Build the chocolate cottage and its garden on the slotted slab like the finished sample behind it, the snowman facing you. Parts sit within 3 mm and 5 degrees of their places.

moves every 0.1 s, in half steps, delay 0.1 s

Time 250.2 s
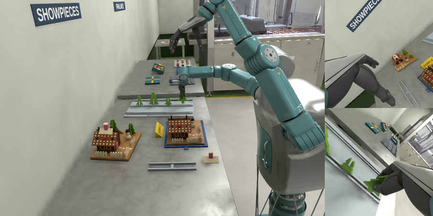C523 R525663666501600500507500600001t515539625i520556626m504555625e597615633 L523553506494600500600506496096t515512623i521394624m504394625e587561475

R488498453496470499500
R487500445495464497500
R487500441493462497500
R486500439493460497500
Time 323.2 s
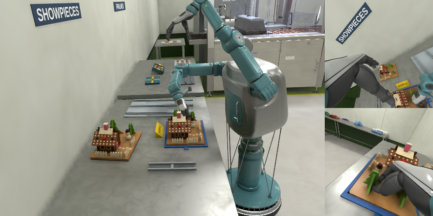C523 R532674596541591493489497401000t515537624i516554626m506544566e528623693 L520553598494600499597506522096t515512623i521394624m504394625e589561585

hold
R500502500
hold
R500506500
R500508500
hold
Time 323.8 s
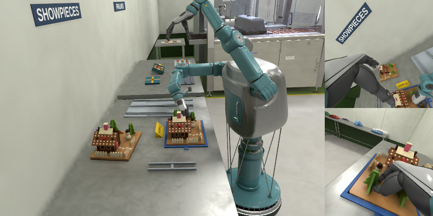C523 R532675596541591492489497401000t515537624i516554626m506544566e528623693 L520553598494600499597506522096t515512623i521394624m504394625e589561585

R500504500t501505499i501494498
Rt500502500i500498500
Rt500499500i500501500
Rt500499500i500501500
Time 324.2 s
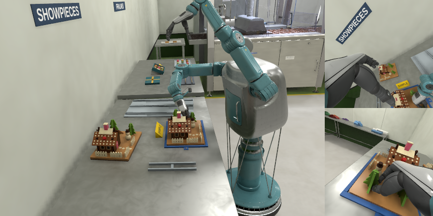C523 R532676596541591492489497401000t515537625i516554626m506544566e528624693 L520553598494600499597506522096t515512623i521394624m504394625e589561585

Rt500498500i500502500
Rt500498500i499505500
Rt500495499i498511500m500500501
Rt500495499i498515499m500499505
